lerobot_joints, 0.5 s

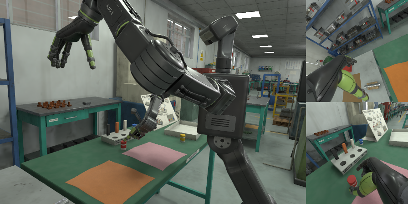R joints 84 12 -121 102 -139 104 21, 507 -106 76, 70 6 -71, 9 -100 0, 36, tips 15 11 124, 15 82 125, 6 44 74, -10 40 66, -21 39 59. L joints 123 66 -78 91 88 -98 25, 464 384 477, 0 0 -100, -100 0 0, 96, tips 15 12 123, 21 -106 124, 4 -106 125, -13 -107 122, -28 -104 102. Torso joints 457. Base. Camera 46 900 472, 30 -94 -16, -95 -31 5
{"right_j1.pos": 84.4, "right_j2.pos": 12.2, "right_j3.pos": -120.8, "right_j4.pos": 102.1, "right_j5.pos": -139.2, "right_j6.pos": 103.9, "right_j7.pos": 21.3, "right_grip.pos": 38, "right_thumb_x.pos": 14.7, "right_thumb_y.pos": 11.5, "right_thumb_z.pos": 124.5, "right_index_x.pos": 15.2, "right_index_y.pos": 82.0, "right_index_z.pos": 125.1, "right_middle_x.pos": 5.8, "right_middle_y.pos": 44.0, "right_middle_z.pos": 73.7, "right_ring_x.pos": -9.9, "right_ring_y.pos": 40.4, "right_ring_z.pos": 65.7, "right_little_x.pos": -21.1, "right_little_y.pos": 39.1, "right_little_z.pos": 59.3, "left_j1.pos": 122.8, "left_j2.pos": 65.7, "left_j3.pos": -78.4, "left_j4.pos": 90.7, "left_j5.pos": 88.4, "left_j6.pos": -97.8, "left_j7.pos": 24.7, "left_grip.pos": 100, "left_thumb_x.pos": 15.1, "left_thumb_y.pos": 12.0, "left_thumb_z.pos": 123.1, "left_index_x.pos": 21.1, "left_index_y.pos": -105.7, "left_index_z.pos": 124.2, "left_middle_x.pos": 4.0, "left_middle_y.pos": -106.2, "left_middle_z.pos": 125.3, "left_ring_x.pos": -12.5, "left_ring_y.pos": -106.9, "left_ring_z.pos": 121.5, "left_little_x.pos": -28.1, "left_little_y.pos": -104.4, "left_little_z.pos": 102.2, "t1.pos": 457.5, "forward.pos": 0.0, "left.pos": 0.0, "turn_left.pos": 0.0}

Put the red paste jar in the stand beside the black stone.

{"right_j1.pos": 81.3, "right_j2.pos": 9.9, "right_j3.pos": -122.1, "right_j4.pos": 94.3, "right_j5.pos": -141.0, "right_j6.pos": 99.6, "right_j7.pos": 19.9, "right_grip.pos": 38, "right_thumb_x.pos": 14.7, "right_thumb_y.pos": 11.4, "right_thumb_z.pos": 124.5, "right_index_x.pos": 15.2, "right_index_y.pos": 82.1, "right_index_z.pos": 125.1, "right_middle_x.pos": 5.8, "right_middle_y.pos": 44.0, "right_middle_z.pos": 73.8, "right_ring_x.pos": -9.9, "right_ring_y.pos": 40.4, "right_ring_z.pos": 65.8, "right_little_x.pos": -21.5, "right_little_y.pos": 39.3, "right_little_z.pos": 58.6, "left_j1.pos": 122.8, "left_j2.pos": 65.7, "left_j3.pos": -78.4, "left_j4.pos": 90.7, "left_j5.pos": 88.4, "left_j6.pos": -97.8, "left_j7.pos": 24.7, "left_grip.pos": 100, "left_thumb_x.pos": 15.1, "left_thumb_y.pos": 12.0, "left_thumb_z.pos": 123.1, "left_index_x.pos": 21.1, "left_index_y.pos": -105.7, "left_index_z.pos": 124.2, "left_middle_x.pos": 4.0, "left_middle_y.pos": -106.2, "left_middle_z.pos": 125.3, "left_ring_x.pos": -12.5, "left_ring_y.pos": -106.9, "left_ring_z.pos": 121.5, "left_little_x.pos": -28.1, "left_little_y.pos": -104.4, "left_little_z.pos": 102.2, "t1.pos": 457.5, "forward.pos": 0.2, "left.pos": 0.0, "turn_left.pos": 0.0}
